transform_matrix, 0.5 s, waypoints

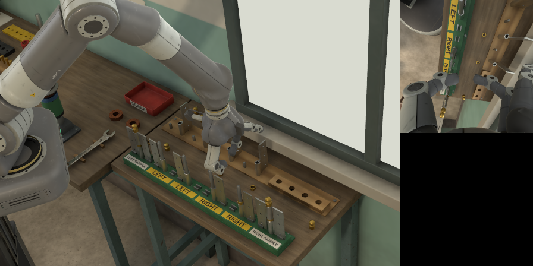R 563 -5 166, 5 5 -100, 75 66 7, 28, tips 0 -27 158, 30 121 160, 0 24 161, -30 124 157. Camera 301 -1243 1365, 12 75 -65, 95 -28 -14
matrix: -0.665 0.745 0.050 0.563 0.747 0.663 0.047 -0.005 0.002 0.068 -0.998 0.166; gripper: 0.028; thumb: 0.000 -0.027 0.158; index: 0.030 0.121 0.160; middle: 0.000 0.024 0.161; ring: -0.030 0.124 0.157

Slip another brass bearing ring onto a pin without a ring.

matrix: -0.969 0.246 0.014 0.560 0.246 0.967 0.072 0.060 0.004 0.073 -0.997 0.150; index: 0.030 0.125 0.157; middle: 0.000 0.025 0.161
